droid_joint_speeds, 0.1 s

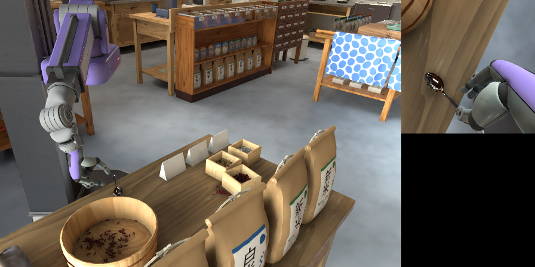R joints 85 69 35 19 -71 58, 192 -467 712, 73 34 -59, -47 -38 -80, 22, tips 15 29 122, 24 66 123, 6 66 123, -8 32 78, -19 32 71. Torso joints 603. Camera 441 -1275 1300, 5 88 -47, 100 -4 3

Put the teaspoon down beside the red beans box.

[0.30, -0.17, 0.080, 0.57, -0.34, -0.50, 0.76, 0.000, 0.000, 0.000, 0.000, 0.000, 0.000, 0.000, 0.000, 0.000, 0.000, 0.000, 0.000, 0.000, 0.000, 0.000, 0.000]
